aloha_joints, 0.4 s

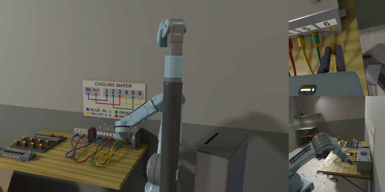R joints -107 -55 -116 119 -132 81 -80, 488 -331 63, 22 -61 -76, -94 -33 -1, 15. Torso joints 539. Base. Camera -356 754 636, 55 -81 -20, -82 -57 2
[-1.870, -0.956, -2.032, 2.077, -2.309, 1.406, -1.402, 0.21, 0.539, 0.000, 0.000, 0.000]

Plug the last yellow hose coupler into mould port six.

[-1.855, -0.967, -2.033, 2.036, -2.287, 1.370, -1.450, 0.00, 0.539, 0.000, 0.000, 0.000]
